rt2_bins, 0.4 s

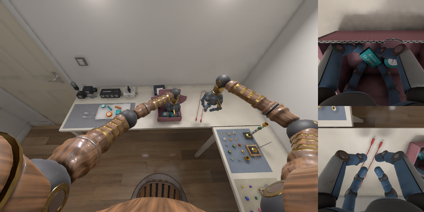R 698 -352 184, 0 0 -100, 63 78 0, 35, tips 0 -28 179, 27 0 179, 0 27 179, -27 0 179. L 724 -72 21, 0 0 -100, -78 63 0, 41, tips 0 29 179, 40 -1 179, 0 -32 179, -41 0 179. Base. Camera 113 2 944, 60 5 -80, 8 -100 0

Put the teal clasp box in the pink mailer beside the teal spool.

0 128 128 128 128 128 128 209 128 128 128 128 128 128 128 128 128 128 128 128 128 128 128 128 128 128 162 128 135 128 130 129 128 128 125 128 121 128 128 128 128 128
